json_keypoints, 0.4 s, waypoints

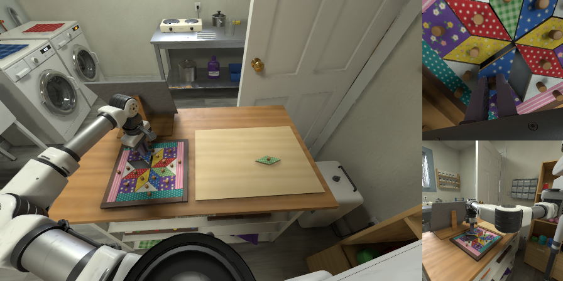R 751 111 881, 0 0 -100, -83 56 0, 11. Base. Camera 246 -22 1434, 65 -19 -74, -28 -96 0
{"arm": {"points": [751.1, 110.8, 1001.2, 764.3, 101.8, 881.3, 738.2, 119.3, 881.2]}, "base": [0.0, 0.0, 0.000]}

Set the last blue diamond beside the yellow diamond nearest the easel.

{"arm": {"points": [751.8, 110.7, 984.5, 760.7, 105.7, 864.5, 743.8, 117.1, 864.5]}}
